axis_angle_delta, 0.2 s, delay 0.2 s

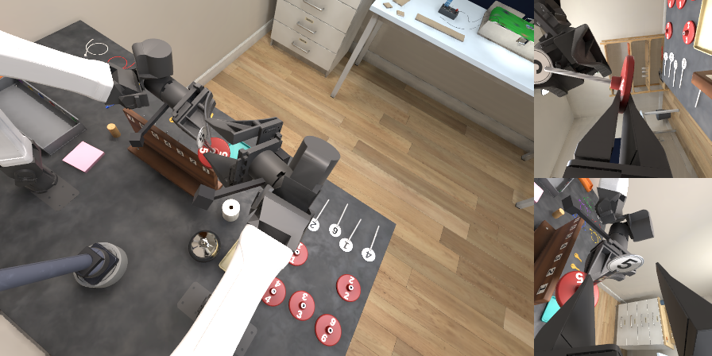R 292 -112 324, 28 94 -19, 29 10 95, 75. L 324 -70 236, -4 -100 -6, 30 4 -95, 8. Camera 109 -286 695, 44 12 -89, 54 -82 15

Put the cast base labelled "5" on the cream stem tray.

right position: 0.5 -0.5 -1.0; rotation: -0.53 0.70 -0.47 13.7
left gripper: 0.0
